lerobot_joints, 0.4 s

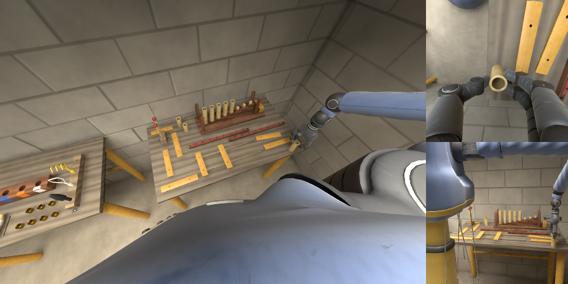R joints 86 90 -123 105 -55 -9 99, 440 -711 95, 0 0 -100, 100 7 0, 25, tips 0 -24 176, 15 23 178, -15 24 178. Torso joints 902. Base. Head -16 58. Camera 119 -30 923, 50 -14 -85, -28 -96 -1
{"j1.pos": 86.5, "j2.pos": 89.6, "j3.pos": -122.7, "j4.pos": 105.2, "j5.pos": -54.8, "j6.pos": -9.4, "j7.pos": 98.6, "grip.pos": 16, "thumb_x.pos": 0.0, "thumb_y.pos": -23.9, "thumb_z.pos": 175.9, "index_x.pos": 15.2, "index_y.pos": 23.4, "index_z.pos": 178.0, "middle_x.pos": -15.2, "middle_y.pos": 23.8, "middle_z.pos": 177.8, "t1.pos": 902.2, "forward.pos": 0.0, "left.pos": 0.0, "turn_left.pos": 0.0, "pan.pos": -16.0, "tilt.pos": 58.3}

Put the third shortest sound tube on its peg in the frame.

{"j1.pos": 87.1, "j2.pos": 90.3, "j3.pos": -121.5, "j4.pos": 106.1, "j5.pos": -56.8, "j6.pos": -9.5, "j7.pos": 99.0, "grip.pos": 7, "thumb_x.pos": 0.0, "thumb_y.pos": -10.7, "thumb_z.pos": 171.5, "index_x.pos": 15.2, "index_y.pos": 12.4, "index_z.pos": 174.0, "middle_x.pos": -15.2, "middle_y.pos": 12.8, "middle_z.pos": 173.9, "t1.pos": 902.2, "forward.pos": 0.0, "left.pos": 0.0, "turn_left.pos": 0.0, "pan.pos": -16.0, "tilt.pos": 58.3}
